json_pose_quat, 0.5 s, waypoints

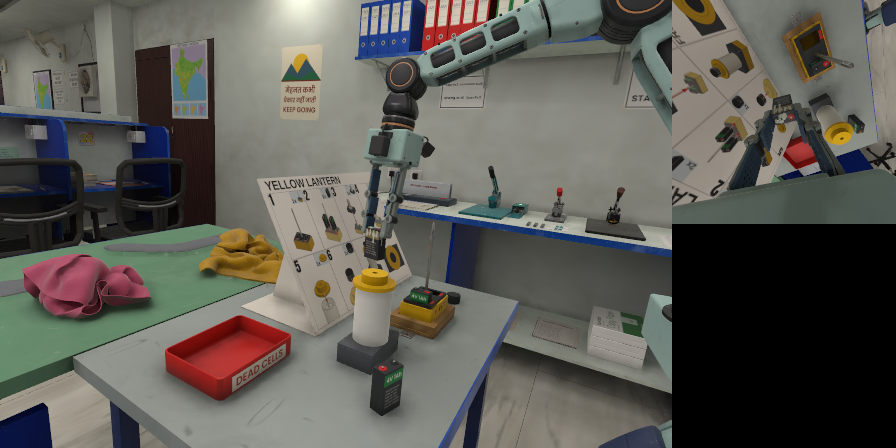R 570 28 185, 6 17 -98, -94 35 0, 35. Base. Camera 317 721 337, 44 -88 -21, -89 -46 6
{"arm": {"position": [0.570, 0.028, 0.185], "rotation": [0.075, -0.568, 0.818, 0.051], "gripper": 0.035}, "base": [0.000, 0.000, 0.000]}

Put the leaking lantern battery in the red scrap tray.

{"arm": {"position": [0.619, 0.212, 0.178], "rotation": [0.086, -0.477, 0.874, 0.042], "gripper": 0.026}}
